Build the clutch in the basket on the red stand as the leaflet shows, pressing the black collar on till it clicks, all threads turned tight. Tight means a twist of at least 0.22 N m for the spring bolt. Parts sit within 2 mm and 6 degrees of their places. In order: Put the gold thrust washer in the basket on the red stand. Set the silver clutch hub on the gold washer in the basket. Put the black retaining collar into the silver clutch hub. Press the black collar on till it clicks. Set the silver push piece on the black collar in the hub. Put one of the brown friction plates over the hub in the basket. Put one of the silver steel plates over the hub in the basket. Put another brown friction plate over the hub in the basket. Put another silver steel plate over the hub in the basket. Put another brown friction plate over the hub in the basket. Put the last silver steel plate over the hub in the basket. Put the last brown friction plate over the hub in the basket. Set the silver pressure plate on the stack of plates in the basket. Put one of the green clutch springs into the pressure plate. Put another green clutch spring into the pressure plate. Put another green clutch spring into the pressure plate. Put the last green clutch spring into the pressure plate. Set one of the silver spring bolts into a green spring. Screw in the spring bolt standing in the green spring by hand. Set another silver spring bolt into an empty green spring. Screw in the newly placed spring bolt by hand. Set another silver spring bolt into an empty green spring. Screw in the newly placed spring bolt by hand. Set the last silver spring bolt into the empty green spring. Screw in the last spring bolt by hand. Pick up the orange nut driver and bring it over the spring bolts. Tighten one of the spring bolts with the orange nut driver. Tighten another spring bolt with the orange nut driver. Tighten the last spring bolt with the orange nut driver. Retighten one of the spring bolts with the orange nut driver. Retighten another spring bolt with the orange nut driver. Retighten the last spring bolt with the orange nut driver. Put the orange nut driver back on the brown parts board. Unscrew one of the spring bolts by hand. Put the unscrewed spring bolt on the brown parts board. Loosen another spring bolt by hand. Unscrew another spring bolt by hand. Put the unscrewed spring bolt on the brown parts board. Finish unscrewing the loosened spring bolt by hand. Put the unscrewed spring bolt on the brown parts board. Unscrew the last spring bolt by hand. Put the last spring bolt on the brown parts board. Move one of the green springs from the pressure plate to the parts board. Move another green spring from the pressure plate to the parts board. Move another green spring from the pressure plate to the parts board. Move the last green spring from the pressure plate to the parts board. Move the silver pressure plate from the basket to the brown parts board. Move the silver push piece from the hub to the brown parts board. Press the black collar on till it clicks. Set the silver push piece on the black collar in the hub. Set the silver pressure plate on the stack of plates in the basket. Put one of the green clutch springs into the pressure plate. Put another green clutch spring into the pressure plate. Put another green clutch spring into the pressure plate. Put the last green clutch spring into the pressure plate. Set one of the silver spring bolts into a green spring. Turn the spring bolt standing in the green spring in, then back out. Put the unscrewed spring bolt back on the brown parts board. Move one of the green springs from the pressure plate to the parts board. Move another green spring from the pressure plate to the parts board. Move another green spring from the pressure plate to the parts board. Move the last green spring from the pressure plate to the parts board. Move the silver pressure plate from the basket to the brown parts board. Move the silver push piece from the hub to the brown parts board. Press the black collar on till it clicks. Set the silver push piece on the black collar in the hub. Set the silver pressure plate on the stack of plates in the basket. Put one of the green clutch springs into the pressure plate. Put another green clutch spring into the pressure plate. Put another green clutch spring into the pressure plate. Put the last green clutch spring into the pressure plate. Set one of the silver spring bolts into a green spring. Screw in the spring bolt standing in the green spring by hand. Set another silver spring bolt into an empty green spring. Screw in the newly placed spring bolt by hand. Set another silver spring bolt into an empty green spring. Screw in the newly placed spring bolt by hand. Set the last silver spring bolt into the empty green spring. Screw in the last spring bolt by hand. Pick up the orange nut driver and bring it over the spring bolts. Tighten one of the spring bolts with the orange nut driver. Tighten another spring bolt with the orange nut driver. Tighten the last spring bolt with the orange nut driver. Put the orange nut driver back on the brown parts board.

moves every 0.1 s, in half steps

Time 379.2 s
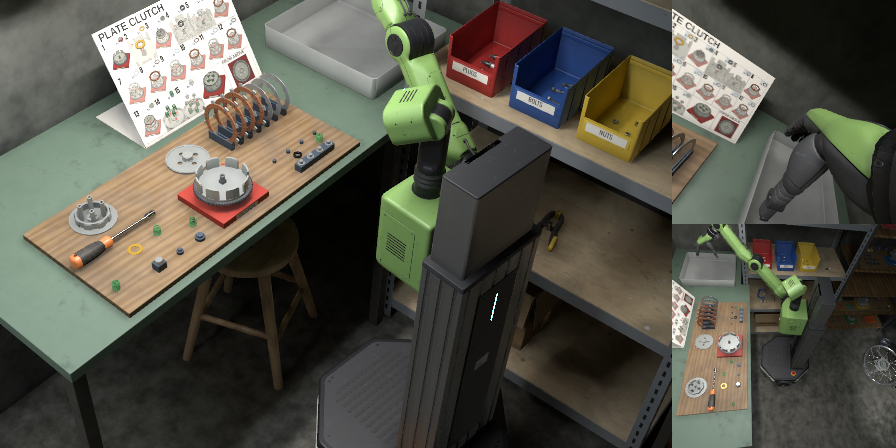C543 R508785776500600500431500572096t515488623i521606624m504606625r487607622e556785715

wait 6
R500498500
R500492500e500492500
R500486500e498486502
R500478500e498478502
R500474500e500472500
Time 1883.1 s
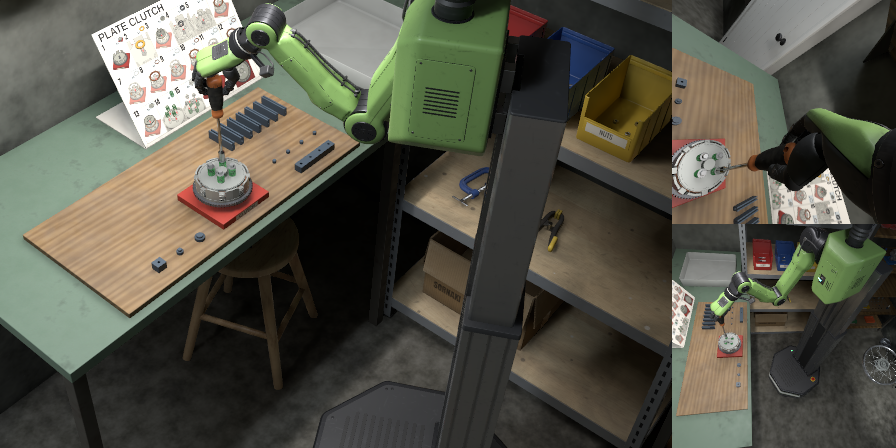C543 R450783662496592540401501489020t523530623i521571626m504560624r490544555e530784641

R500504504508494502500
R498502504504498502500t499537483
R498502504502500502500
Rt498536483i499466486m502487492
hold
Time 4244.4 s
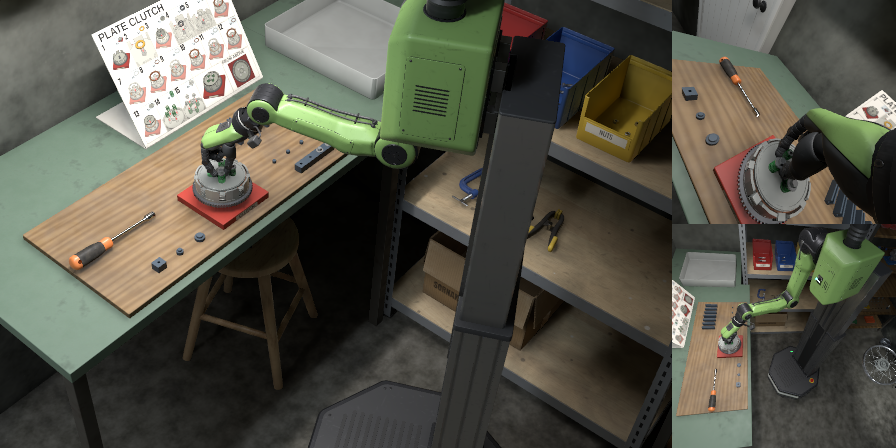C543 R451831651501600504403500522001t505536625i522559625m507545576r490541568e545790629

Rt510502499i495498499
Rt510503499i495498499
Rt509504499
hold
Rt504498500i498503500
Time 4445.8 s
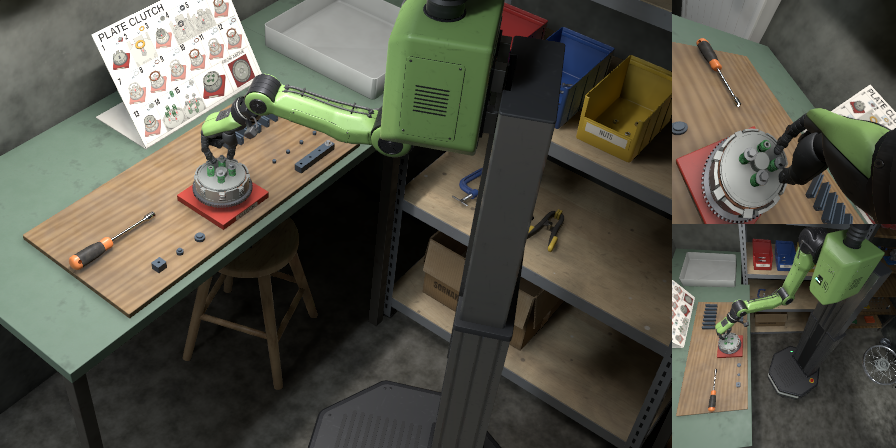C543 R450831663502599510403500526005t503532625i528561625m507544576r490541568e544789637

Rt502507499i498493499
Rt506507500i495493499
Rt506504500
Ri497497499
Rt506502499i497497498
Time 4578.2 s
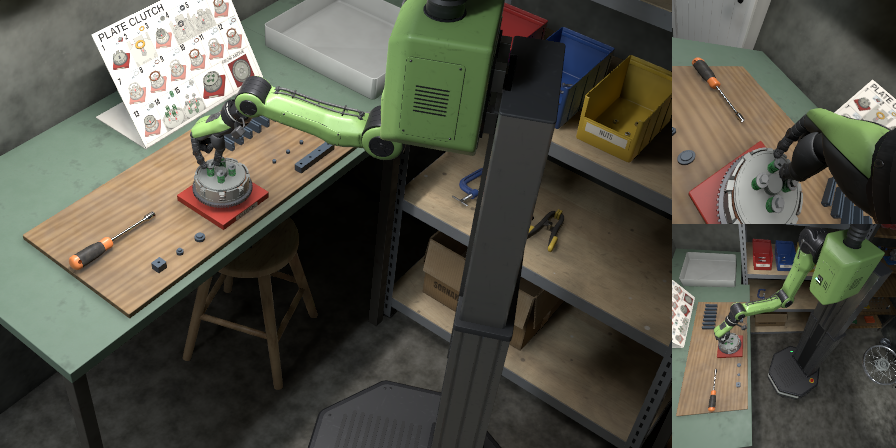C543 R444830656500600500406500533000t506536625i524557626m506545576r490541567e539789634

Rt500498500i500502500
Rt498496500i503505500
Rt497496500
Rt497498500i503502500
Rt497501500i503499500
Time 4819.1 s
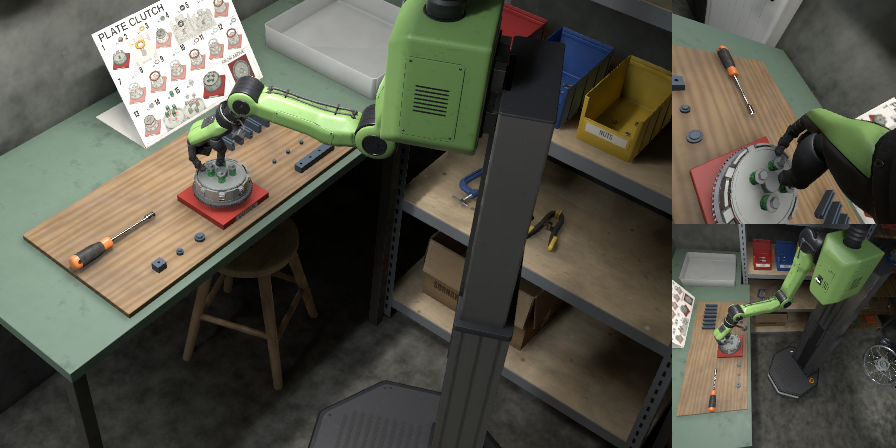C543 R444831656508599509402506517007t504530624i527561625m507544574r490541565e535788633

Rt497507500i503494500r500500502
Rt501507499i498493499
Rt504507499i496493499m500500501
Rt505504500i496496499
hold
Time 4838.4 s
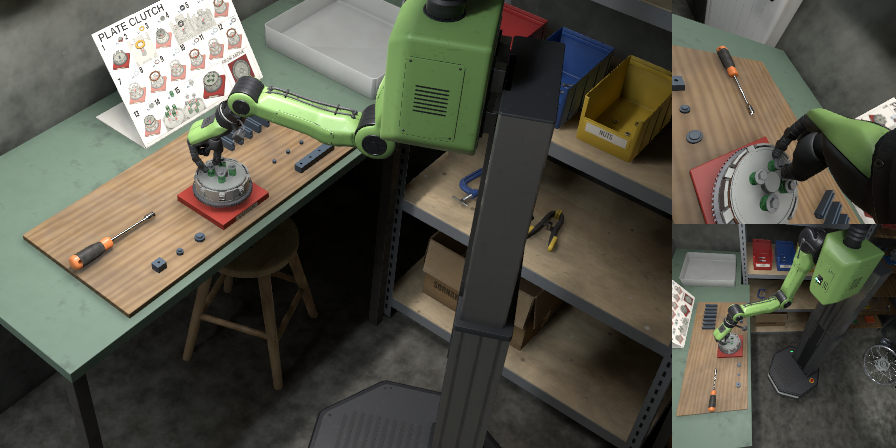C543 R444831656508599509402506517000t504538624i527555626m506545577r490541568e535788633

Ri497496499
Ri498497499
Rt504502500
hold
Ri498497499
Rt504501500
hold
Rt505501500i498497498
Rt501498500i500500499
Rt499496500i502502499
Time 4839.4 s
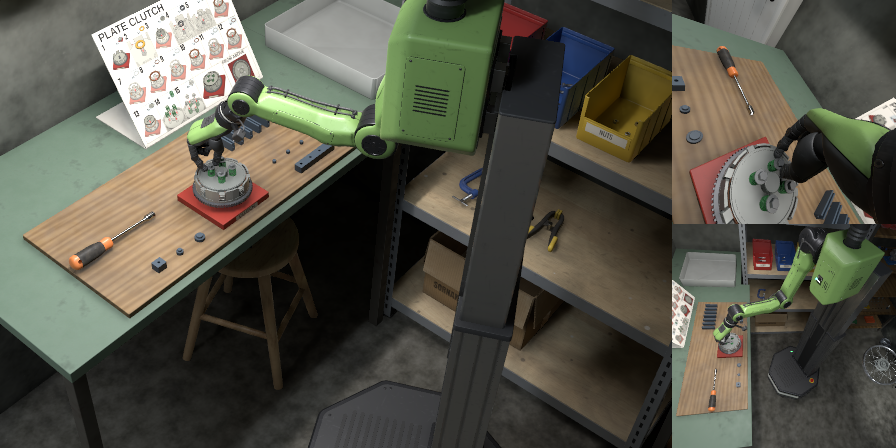C543 R444831656508599509402506517000t505536624i525557626m506545577r490541568e535788633

Rt497495500i503503500
Rt497497500
Rt497499500i502501500
Rt497501500i502499500
Ri502498500
Rt498503500i501497500
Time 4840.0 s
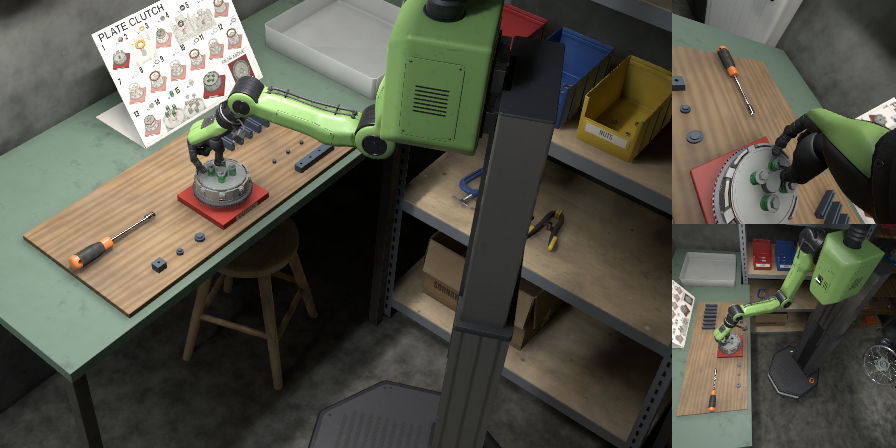C543 R444831656508599509402506517003t503533625i529558625m506545577r490541568e535788633

Rt500504500i498496500
Rt504505500i496494499
Rt505505499i495494498
Rt505503500i497496499
hold
Ri498497499
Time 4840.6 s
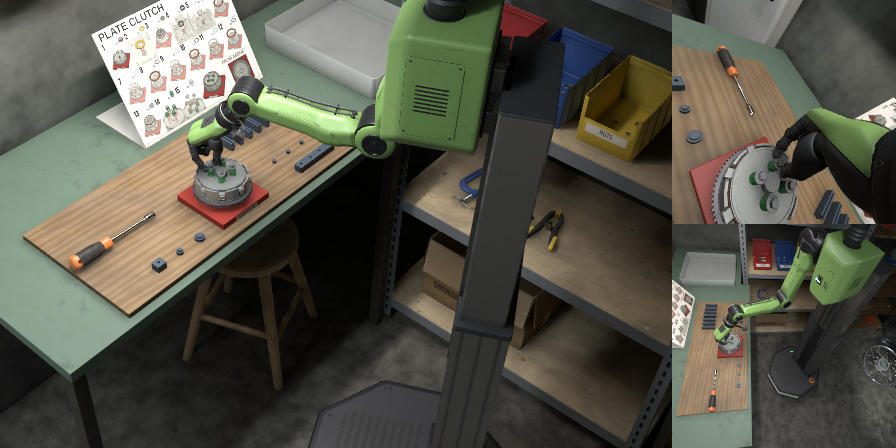C543 R444831656508599509402506517000t505538625i526555626m506545577r490541568e535788633

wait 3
Rt504502500
hold
Ri498496499
Rt503502500i499497499
Rt499498499i501500499
Rt497496500i504503500
Rt497495500i502504500
Rt502494500i498505500
Rt507493500i493505500
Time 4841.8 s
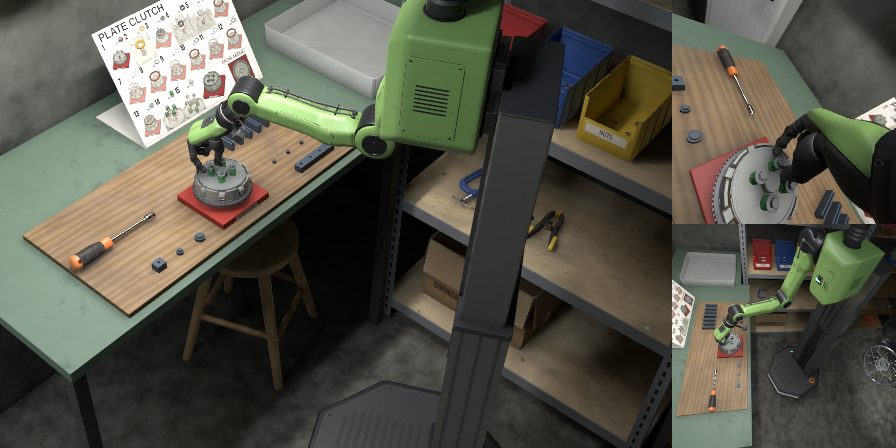C543 R444831656508599509402506517003t503534624i527560626m506545577r490541568e535788633

Rt510493500i490505500
Rt499501500i501500500
Rt501501500i498501500m500499499r500500499
Rt505500500i495502500m500499497r500499498
Rt507498500
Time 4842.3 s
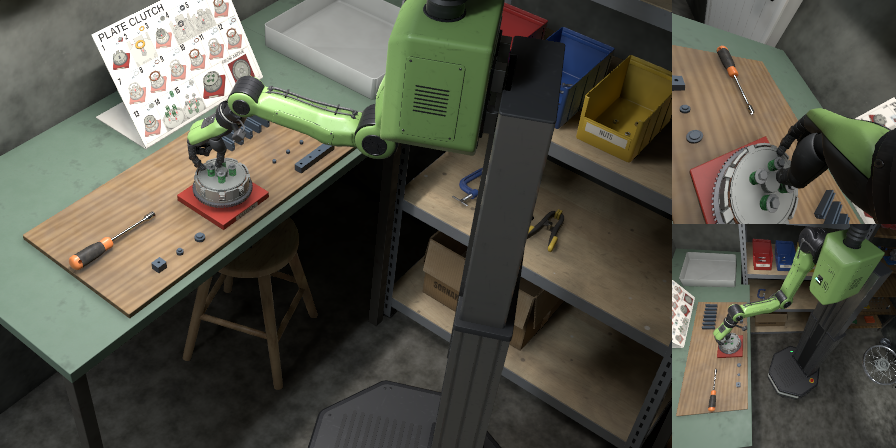C543 R444831656508599509402506517009t510530624i520564626m506544576r490541567e535788633

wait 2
Ri499500500
hold
R500498500
R500492500500502502500
R500486500
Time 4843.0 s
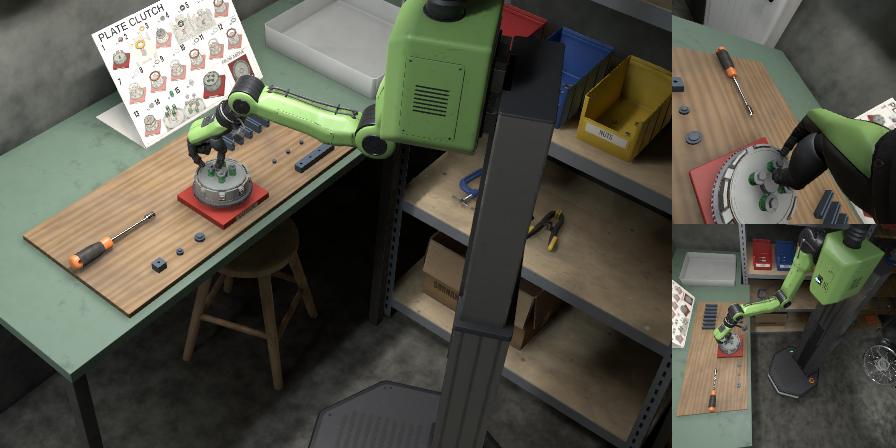C543 R444830656507599509402505517011t515528624i515565626m506544574r490540566e535788633

R502476498500500504500
R502472498502498504500
R502470500502500504500
R500476500500500504500
R500488500500500502500
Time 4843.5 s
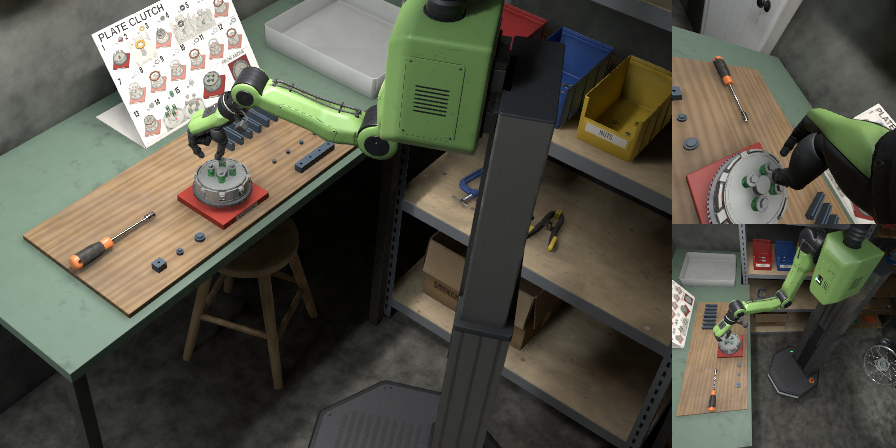C543 R444824656503599510401502517011t515528624i515565626m506544574r490540566e536788633

hold
R500500500
hold
Rt500499500i500501500
Rt500493501i500508501m500500508
Rt500483502i501522502m499505527
Rt500470501i506531501m498531546
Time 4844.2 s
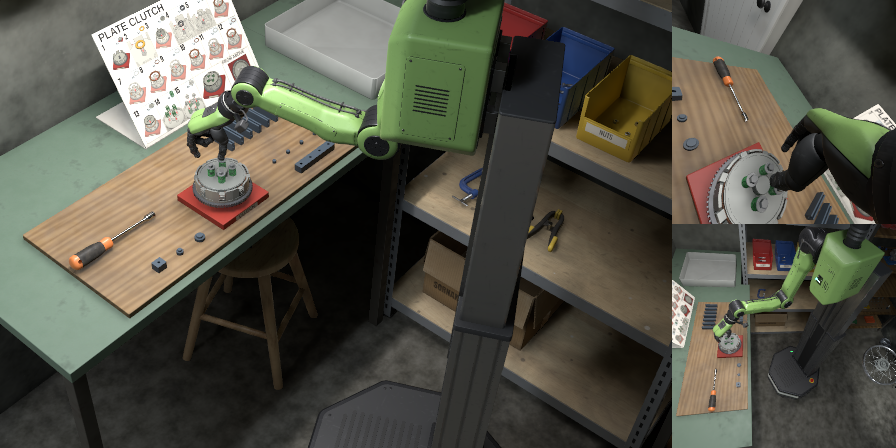C543 R444824656504599510401502517031t515517626i516581628m505545593r490540566e536788633

Rt501468498i506528498m498552540
Ri506515498m501554522
Rt500488497i504509497
Rm502516500
Ri501504499
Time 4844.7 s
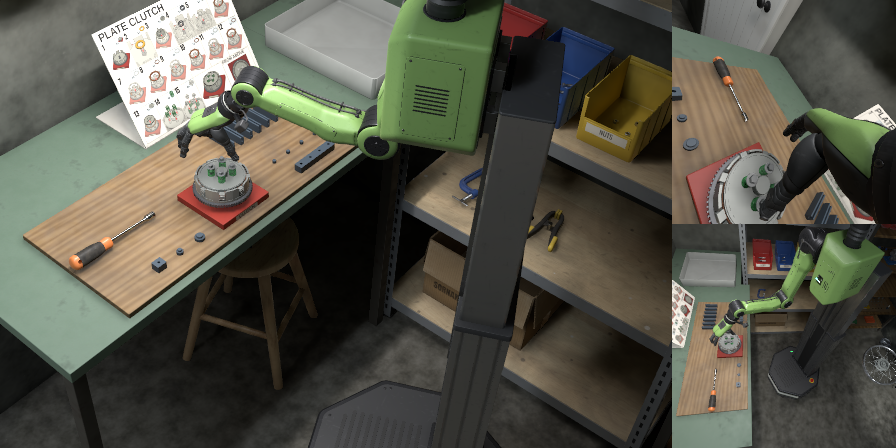C543 R444824656504599510401502517096t515488623i524605624m506605626r490540566e536788633

B500500502
B500500508
B499500518
B499500530
R500500498 B499500540
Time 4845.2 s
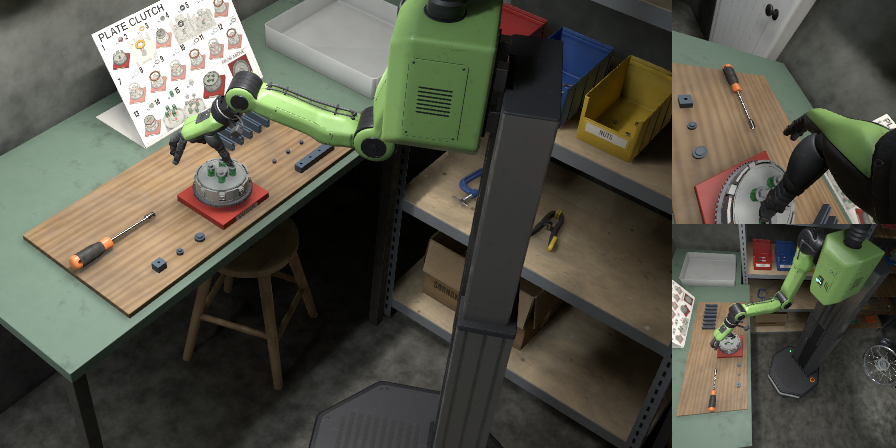C543 R440824649503599510401502511096t515487623i524606624m506607625r490540566e534788632

B499500550
R498500498 B498500559
R498500498 B497500567
B497500573
B498500578
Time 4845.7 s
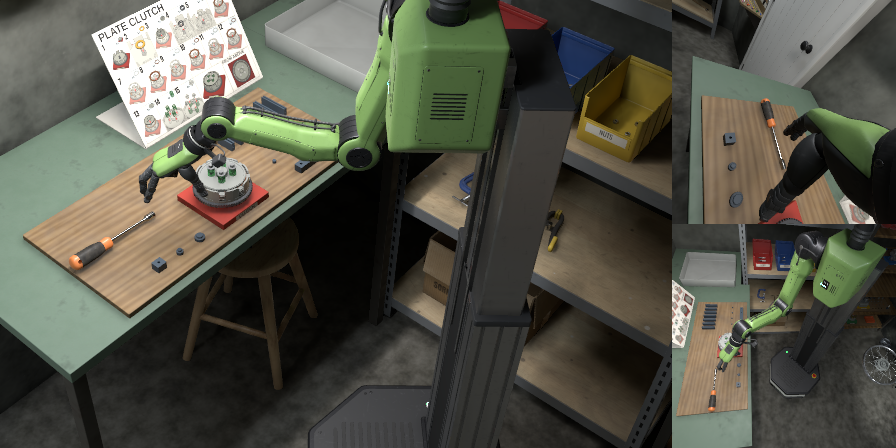C543 R428824618501599510401502488096t515487623i524606624m506607625r490540566e525788624

B498500582
R500500498 B497500584
R500500498 B497500584
B497500584
B497500581
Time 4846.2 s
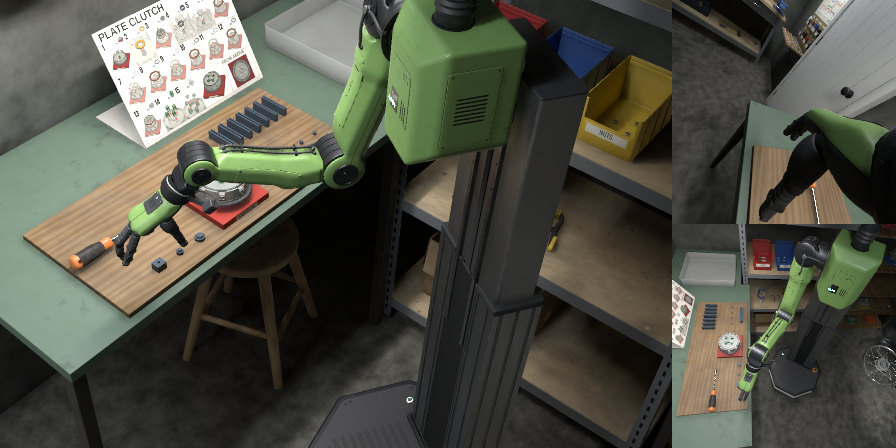C543 R424824576498599510409502459096t515487623i524606624m506607625r490540566e514788610

B497500577
B498500572
B498500566
R500500500 B498500558
B498500548
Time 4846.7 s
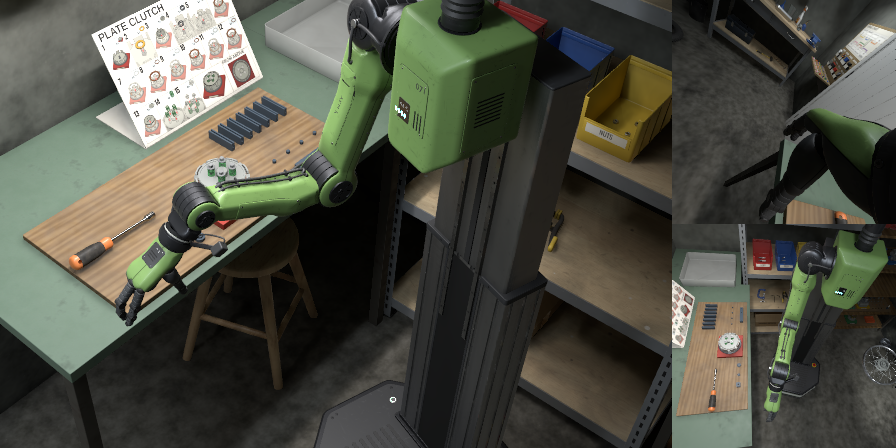C543 R430824543495599509421502439096t515487623i524606624m506607625r490540566e509788596

R500500502 B499500538
R500500502 B499500528
R500500502 B500500517
R500500502
hold
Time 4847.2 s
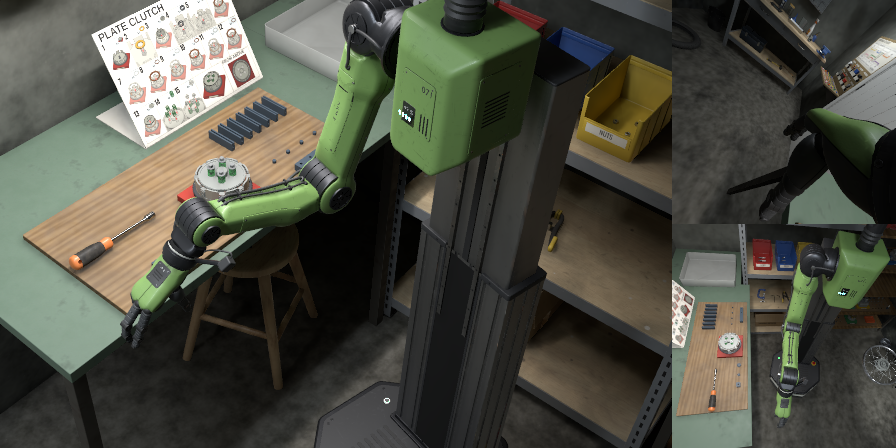C543 R433824533494599509425502433096t515487623i524606624m506607625r490540566e508788591

hold
hold
hold
hold
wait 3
R492500508500504500500t500508502i500492501m500491500
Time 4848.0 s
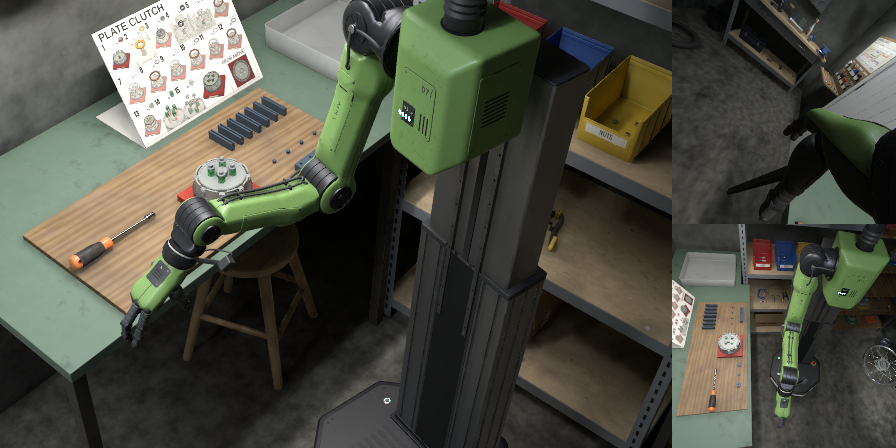C543 R433824534495599509425502434096t515488623i524606624m506606625r490540566e508788592

R483500519498512500500t500512502i500488501m500488500
R468500536496522500500t500514501i500487501m500489500
R457500549496530498500t500511500i500489500m500488500
R449498559494534498500t500509500i500489500m500488500
R445496563494538500500t500511500i500490500m500488500
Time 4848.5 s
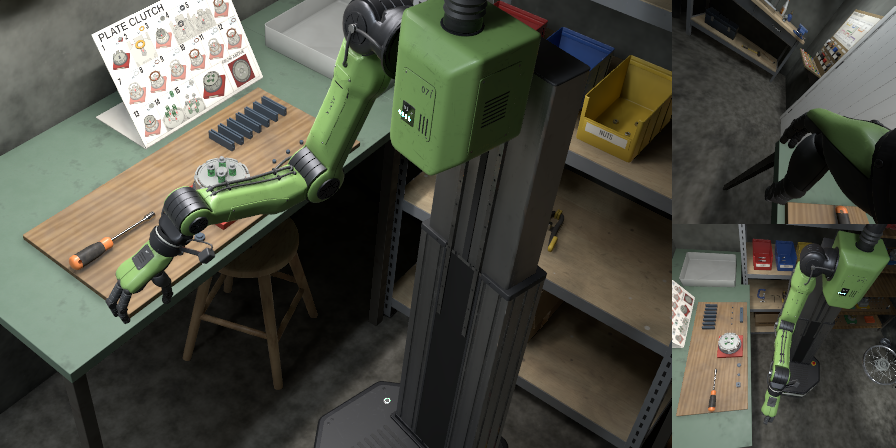C543 R423823545497600506412500453064t515506625i524585626m506586626r490540566e503787598

R446498565492538500500t500511500i500490500m500489500
R444498567492538500500t500509500i500495500m500495500
R446498567494538500500t500502500i500496500m500496500
R446498567494538500500t500502500
R448496567492540500500t500502499i500497499m500497499r500500499
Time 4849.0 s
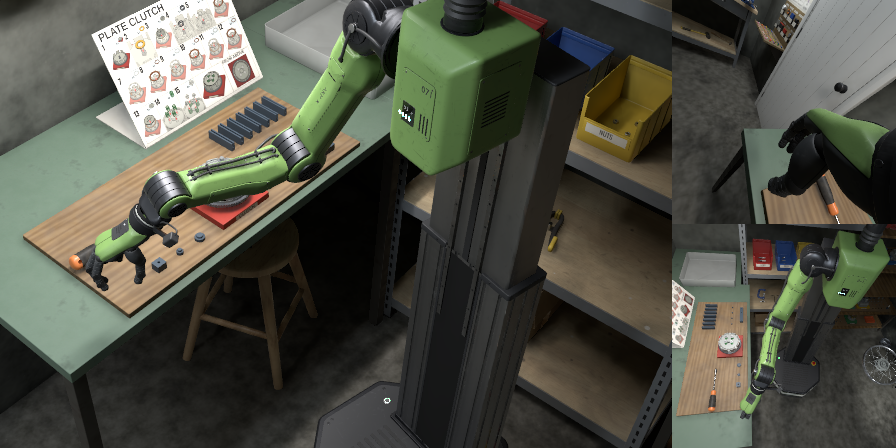C543 R409823561499600500401499485046t515516625i524577626m506577626r490540566e494784609

R448496569492540500500i500499500m500499500r500500499
R452496569492538500500t500501500r500501500
R452496569494538500500r500500501
R454496569494538500500
R454494569492538502500
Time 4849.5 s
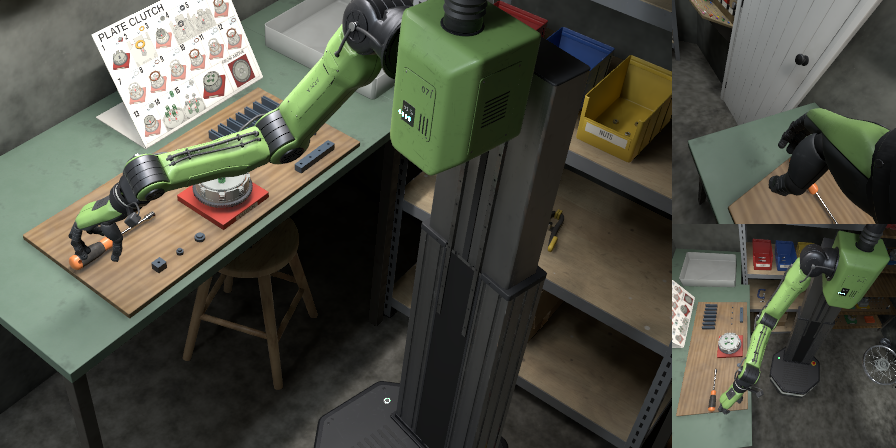C543 R397823578497600494402499520044t515517625i524576626m506577626r490540566e486779616

R456496569492538502500
R456494569492538502500
R458494568492538502500
R460494568492538502500
R466494566494536502500
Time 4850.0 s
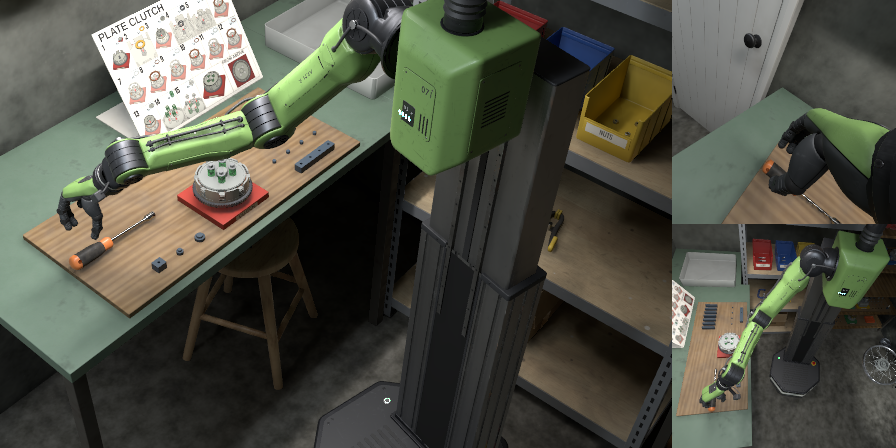C543 R386822595492599488415499552044t515517625i524576626m506577626r490540567e479773620

R469492560494534502500
R479494545496526502500
R486494531498516502500
R495496516500508502500
R498498506
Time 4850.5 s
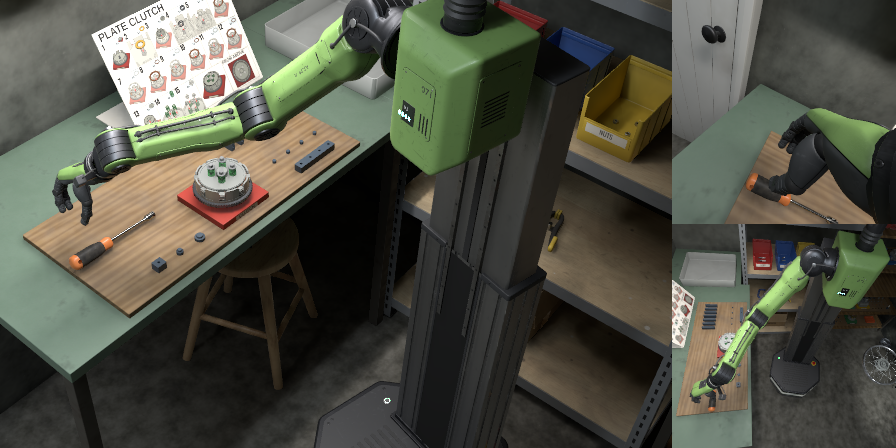C543 R381821603488598487425500566044t515517625i524576626m506577626r490540567e475769622

R500500500500500500500
hold
hold
R502510500e500510500
R502526500e500526500
R502542500e500540500
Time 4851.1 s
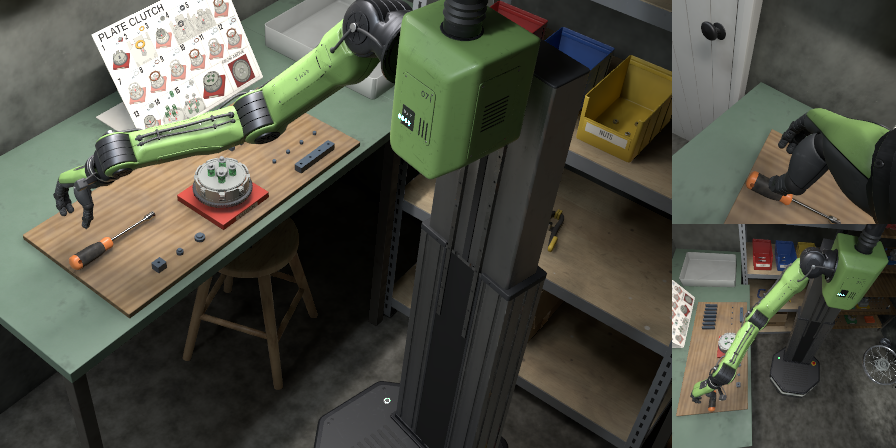C543 R381824603489598487424500566044t515517625i524576626m506577626r490540567e475772622

R500552498e500546498
R500556498e500548498
R500554498e500548498
R500544500e500546500
R500530500e498542504
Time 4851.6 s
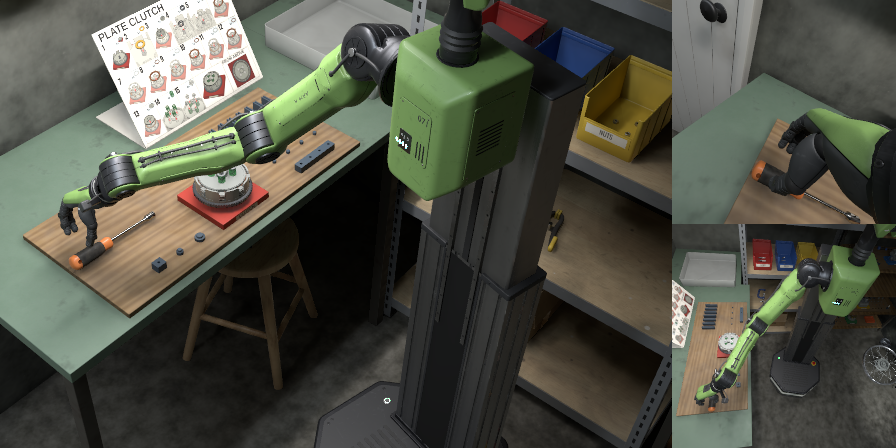C543 R381837603489598487424500565044t515517625i524576626m506577626r490540567e475784621

R500514500e498524502
hold
hold
hold
hold
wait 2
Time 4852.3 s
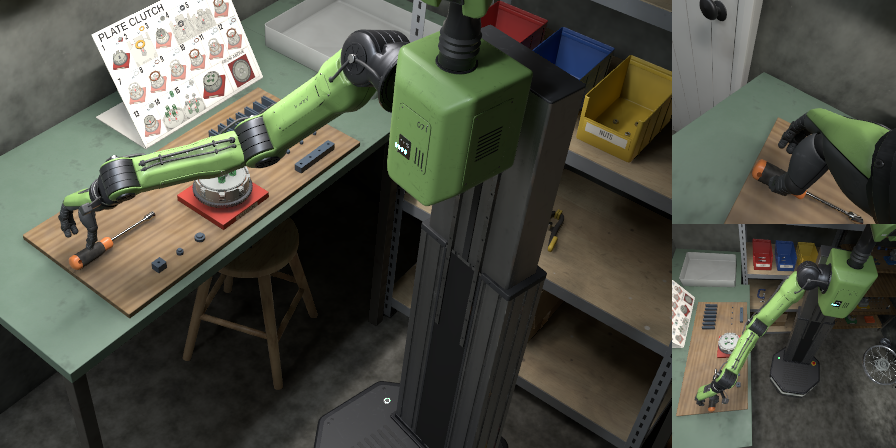C543 R381838603489598487424500565044t515517625i524576626m506577626r490540567e475787622

hold
R500502500502500496500t500501500i500499500m500499500
R498506502504500492500t500507499i500496499m500497499r500500499
R498510500505500486500t500502500i500498500m500498500
R498512500505500482500t500508499i500496499m500496499
R498512498505500480500t500498500i500501500m500499500
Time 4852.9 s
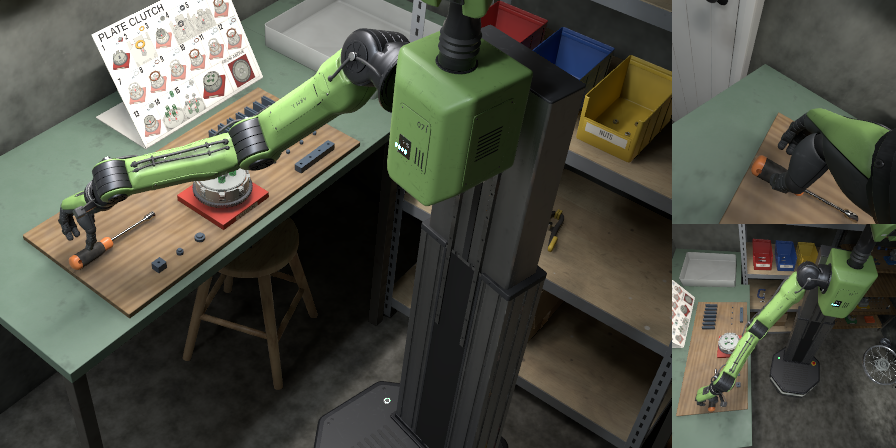C543 R381840603498599490425505566037t515522624i524573625m506574625r490540566e472785617

R498512500505498478500i500501500
R498514500505498478500
R496516500503498478500
R496520500499498478500
R496522500497498480500
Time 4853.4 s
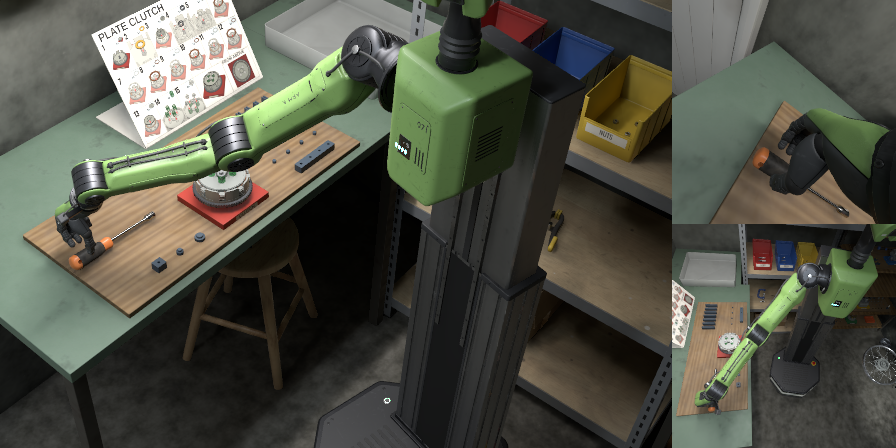C543 R381845603518598492426518565039t515520624i524574625m506573625r490540566e463777607

R498526500495498486500
R500530500494500492500
R504530502494502498500
R504524502496502502500
R502516500
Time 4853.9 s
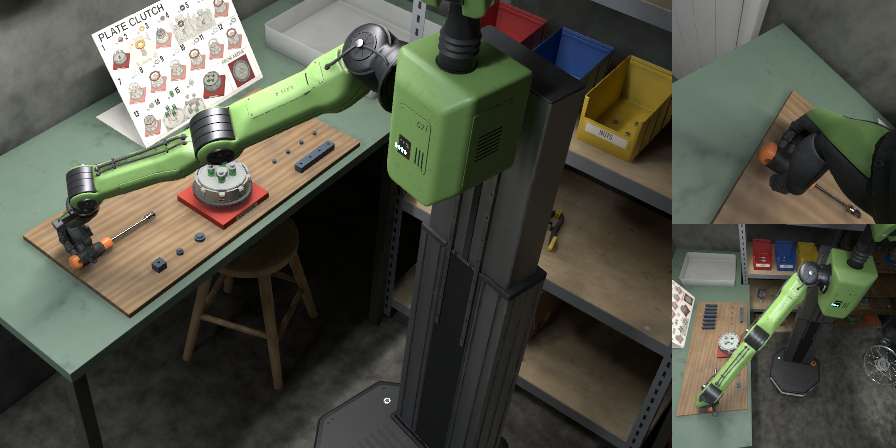C543 R382852603524596487427526564039t515520624i524574625m506573625r490540566e456768601

hold
hold
hold
hold
Rt500505500i500496500m500496500
hold
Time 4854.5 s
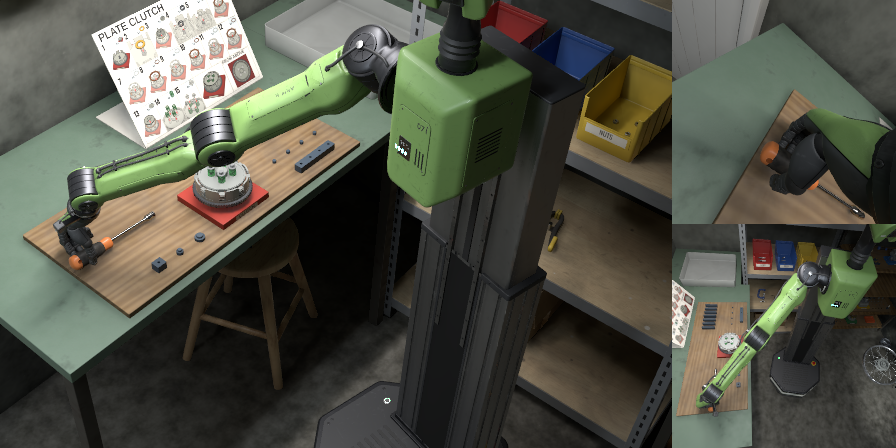C543 R381852603523596487427526564037t515520624i523573625m506573625r490540566e456769601

Ri500496500m500496500
Rt500503500i500496500m500496500
R500498500t500503500i500496500m500496500
Rt500503500i500496500m500498500
Rt500499500i500496500m500501500
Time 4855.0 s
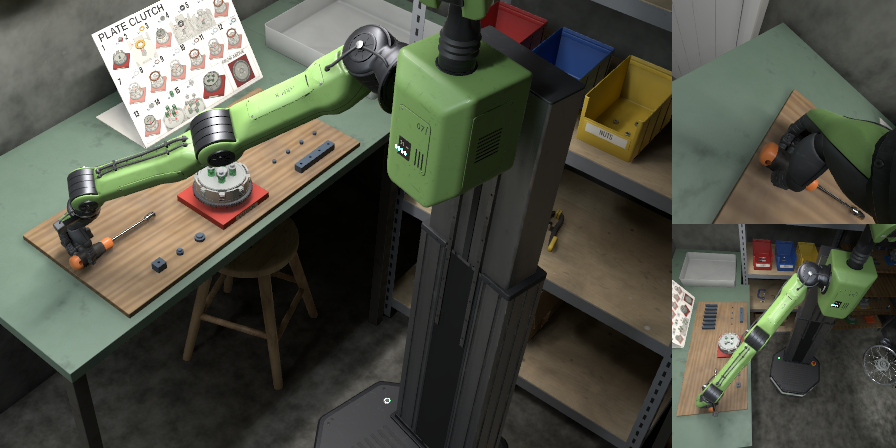C543 R381852603523596487427526564027t515525624i524567625m506568625r490540566e456769601

Rt500505499i500498500m500497499
Rt501516496i499494498m500492497r500501498
Rt502527491i499489496m500487495r500500497
Rt503528490i498487496m500487495r500500497
Rm499486495r500500497
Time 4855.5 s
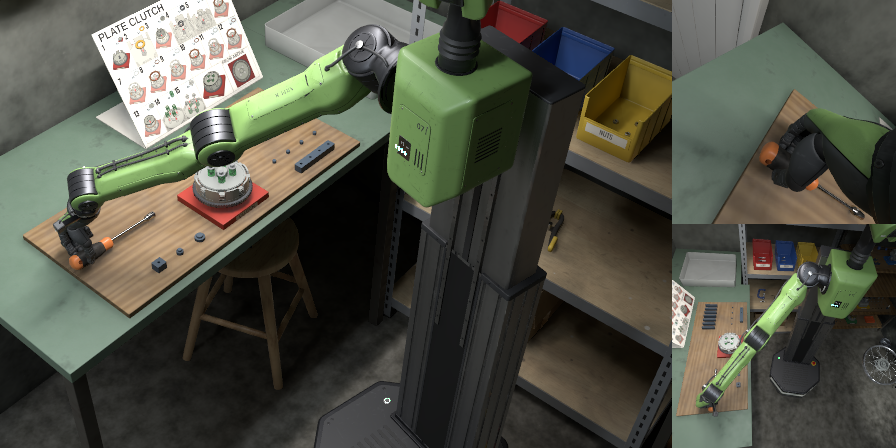C543 R381852603523596487427526564024t515527624i524566625m507567625r490540563e456769601

Ri498487496r500500497
hold
Rr500501497
hold
hold
Rt502520494i499490497m500489496r500501498
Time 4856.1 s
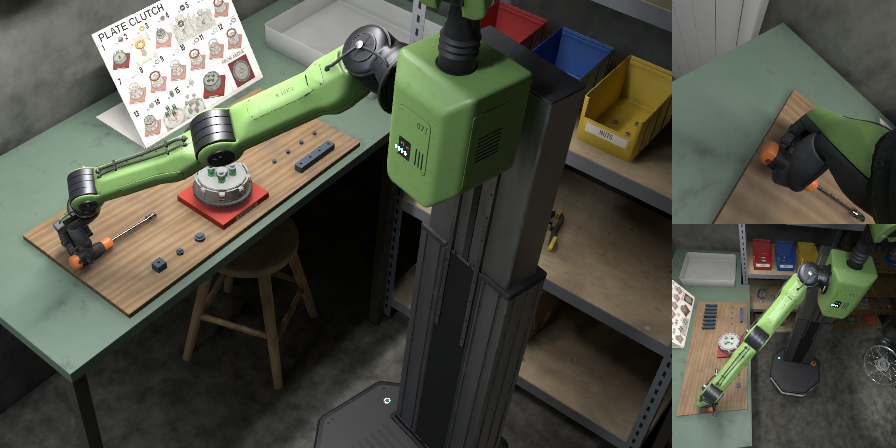C543 R381852603523596487427526564024t515528624i523566625m506567625r490542558e456769601

Rt501516496i499492498m500491497r500501498
Rt501513497i500493498m500493498
R500498500t501511497i500494498m500494498r500501499
R500490502502500504500t500510498i500495499
R500478502506500506500t500509498i499496499m500495499e527538525
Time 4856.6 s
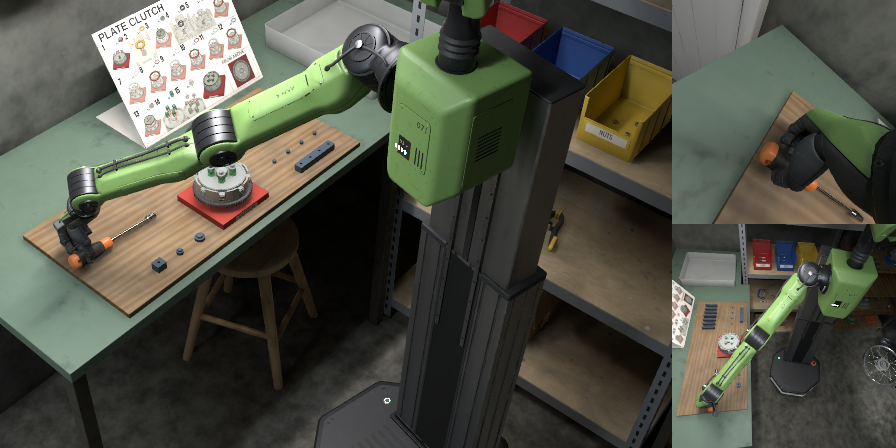C543 R381851603522597488427524564025t515526624i524566625m506567625r490543556e457769602

R504472502509500510500m500496499e542556538
R508470502507500516500t500508498i499497499e545560544
R508470502503502518500
R508472502501502518500
R508472504501502518500
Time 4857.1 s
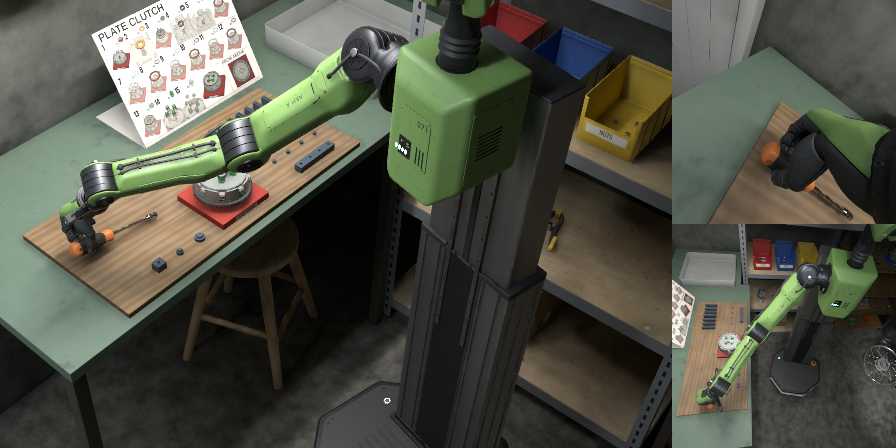C543 R382844604508599493425511565026t515526624i523566625m506567625r490543556e467782612

R508468506501500520500t500507499
R510462507501500520500m500496499r500500501
R515454511503500516500
R517444515508500504500i500498500
R519438519516500491500
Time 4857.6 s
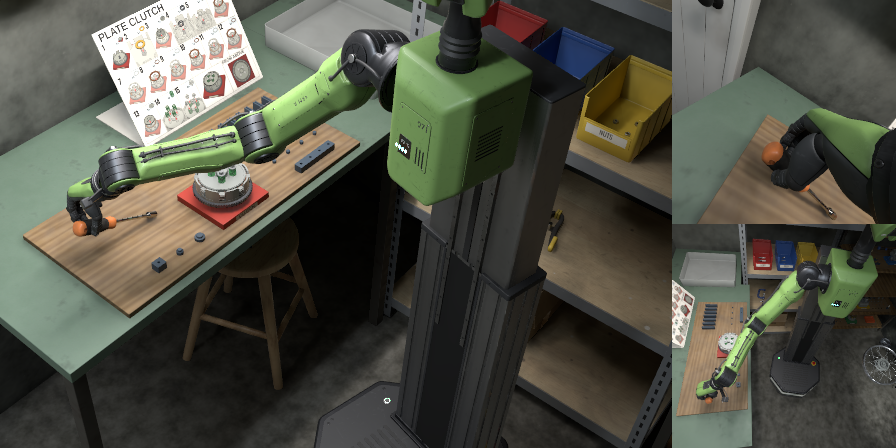C543 R386832608497600497425500566026t515526625i523566625m506567626r490543557e474786624

R521436523519500485500
R526440527519500483500
R528442532519500483500
R532446536519500481500
R534450540519500483500
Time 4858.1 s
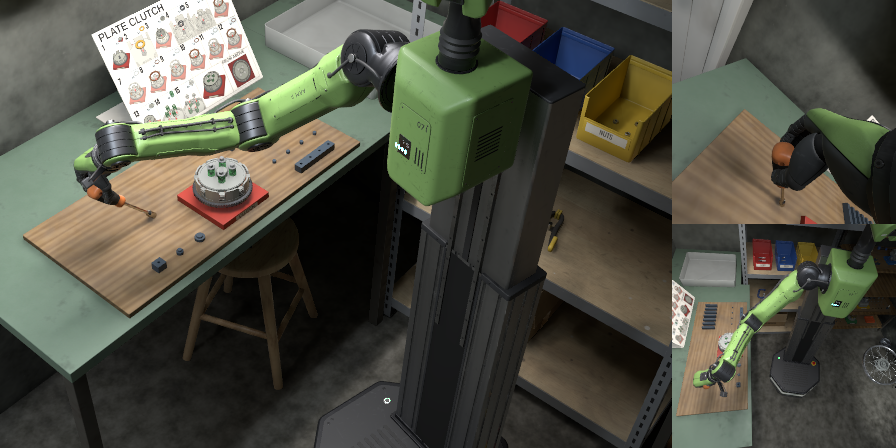C543 R393817616512598513425500566025t515527624i523566625m506567626r490543557e472782628

R534450538519500483500
R526444531515500489500
R515434519512500495500t500507499i500497500m500494498r500499500
R506432508510494499500
R500438502508486500500
